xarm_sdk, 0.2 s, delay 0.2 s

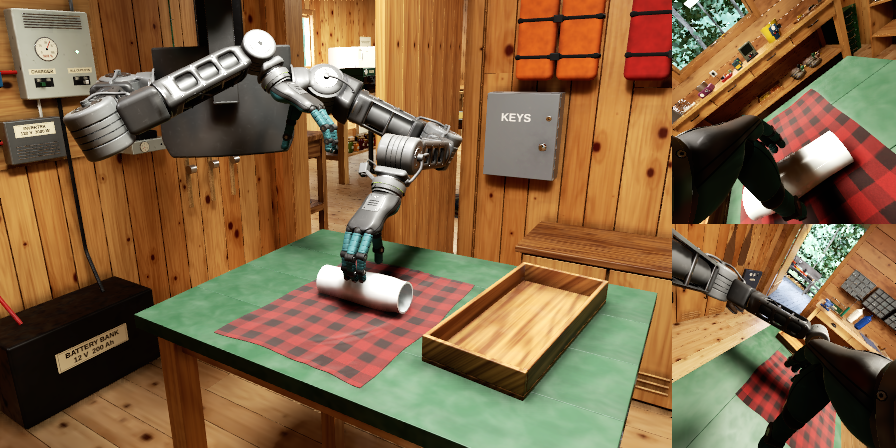R 293 168 270, 1 1 -100, 58 82 1, 96, tips 15 -12 123, 21 106 124, 4 106 125, -13 107 122. L 530 231 75, 1 0 -100, -68 74 0, 82, tips 15 2 125, 21 -95 125, 4 -95 125, -12 -96 122. Base. Camera 1425 10 446, -94 18 -30, 19 98 -3
right.set_servo_cartesian([293.3, 167.6, 269.7, 179.2, 0.0, 144.7])
right.set_gripper_position(850)
right.move_thumb(15.0, -12.0, 123.1)
right.move_index(21.1, 105.7, 124.2)
right.move_middle(4.0, 106.3, 125.3)
right.move_ring(-12.5, 106.7, 121.6)
left.set_servo_cartesian([530.0, 231.2, 75.0, -179.8, 0.5, -137.4])
left.set_gripper_position(724)
left.move_thumb(15.4, 1.9, 124.6)
left.move_index(21.0, -94.9, 125.3)
left.move_middle(4.2, -94.9, 125.2)
left.move_ring(-12.3, -95.7, 121.8)
base.move(0.0, 0.0, 0.0)

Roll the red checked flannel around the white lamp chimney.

right.set_servo_cartesian([293.3, 167.6, 269.6, 179.2, 0.0, 144.7])
left.set_servo_cartesian([528.7, 232.1, 94.1, -179.9, -0.7, -136.7])
left.set_gripper_position(723)
left.move_thumb(15.5, 2.1, 124.3)
left.move_index(20.9, -94.9, 125.3)
left.move_middle(4.3, -95.0, 125.2)
base.move(0.1, -0.1, 0.0)
